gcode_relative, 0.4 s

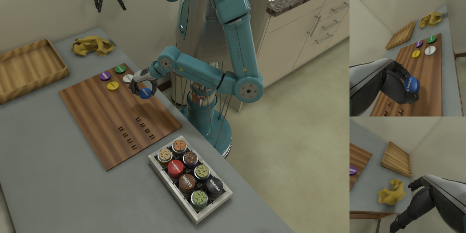R 429 -228 209, 0 0 -100, 100 0 0, 96, tips 15 -12 123, 21 106 124, 4 106 125. L 301 214 90, 0 0 -100, -96 27 0, 45, tips 15 -16 124, 21 -76 125, 4 -76 125. Base. Camera 266 938 841, -7 -61 -79, -99 12 0

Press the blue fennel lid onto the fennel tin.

T2 G91 G1 X-37.8 Y86.2 Z7.9 A0.0 B0.0 C0.0 S30.1
